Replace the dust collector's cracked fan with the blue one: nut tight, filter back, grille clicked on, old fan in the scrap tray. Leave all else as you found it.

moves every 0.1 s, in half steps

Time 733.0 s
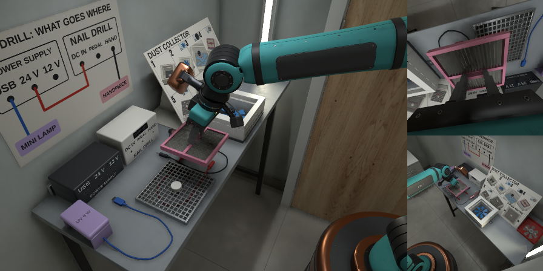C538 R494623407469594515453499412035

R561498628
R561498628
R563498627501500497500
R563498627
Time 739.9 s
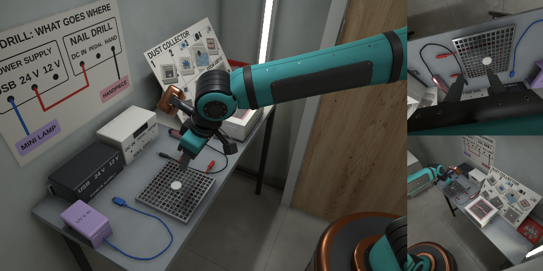C538 R488631387471594516454501411052

R471506434
R484504461
hold
hold
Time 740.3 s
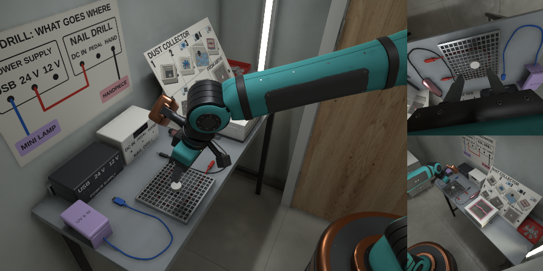C538 R485632380471594515454500411052

hold
hold
R503496501501500502500
R501500502
R493522505
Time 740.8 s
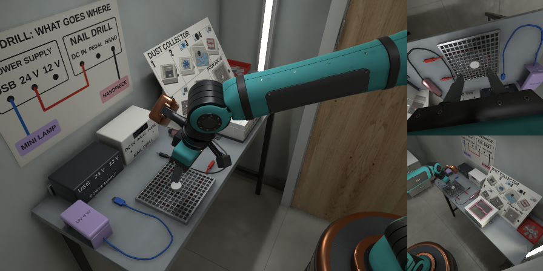C538 R485632380470594515454500411052

R486548508
R480570510
R479574511500498500500
R482564509
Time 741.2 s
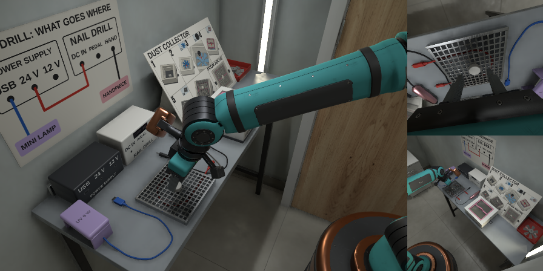C538 R481643382470594515455500411052

R486550508
R493528505
R497514503
hold
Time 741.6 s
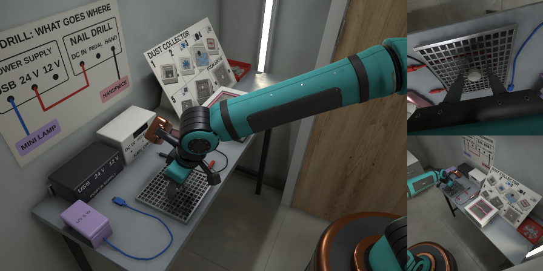C538 R479648383470594515455500411052

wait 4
R503496501
R503498503
hold
hold
